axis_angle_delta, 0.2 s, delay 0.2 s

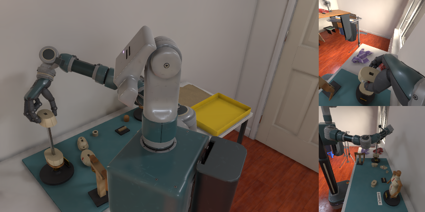R 562 -147 302, -44 15 -89, 30 95 1, 48, tips 15 13 124, 24 75 125, 7 77 125, -10 43 56, -22 42 51. Base. Camera -131 436 891, 33 -78 -54, -90 -42 5

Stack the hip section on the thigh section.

position: 0.0 0.0 -0.9; gripper: 3.3; thumb: 0.1 1.5 -0.2; index: -0.1 -0.8 -0.1; middle: 0.0 -0.8 -0.2; ring: 0.0 0.0 0.0; little: 0.0 0.0 0.0
base: 0.0 0.0 0.0
